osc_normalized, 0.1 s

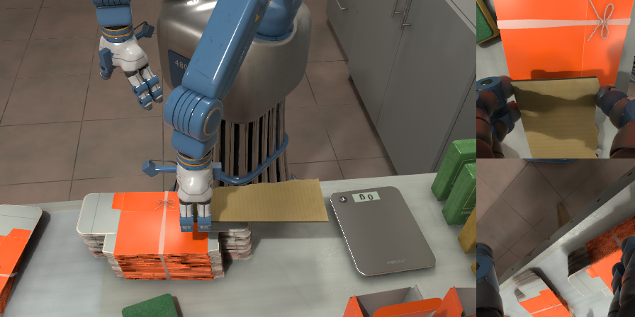R 443 66 252, 0 0 -100, 0 100 0, 115, tips 0 -72 116, 15 70 117, -15 70 117. L 542 340 166, 2 -3 -100, -74 -67 1, 71, tips 0 47 116, 15 -46 117, -15 -46 118. Camera 950 752 862, -56 -43 -71, -62 78 1

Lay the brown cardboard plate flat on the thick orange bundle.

[0.000, 0.000, 0.000, 0.000, 0.000, 0.000, -1.00, 0.000, 0.000, 0.000, 0.000, 0.000, 0.000, 0.000, 0.000, 0.000, 0.086, -0.107, 0.003, 0.002, -0.006, -0.006, 0.02, 0.000, 0.000, 0.000, 0.000, 0.000, 0.000, 0.000, 0.000, 0.000]
